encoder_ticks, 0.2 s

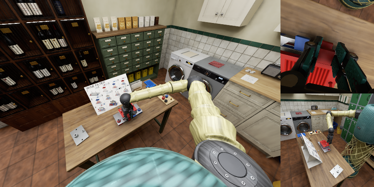R joints 76 45 83 122 72 81 -113, 574 -108 95, 0 0 -100, -20 98 0, 31. Torso joints 826. Base. Camera 126 -32 817, 66 -27 -70, -38 -92 0
2908,2562,2994,3438,2867,2971,764,31,826,0,0,2048

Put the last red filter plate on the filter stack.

2902,2561,2987,3434,2854,2962,765,21,826,0,0,2048
